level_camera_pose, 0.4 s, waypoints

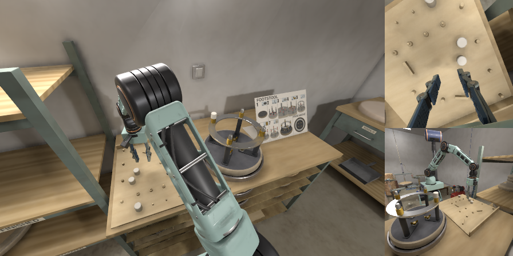R -248 571 498, 0 100 0, -100 0 -9, 46. Base. Camera 681, 0 61 79, 100 0 0
R438643374500600500400500491046 B500500500

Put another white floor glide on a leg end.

R427652369499600500400499491046
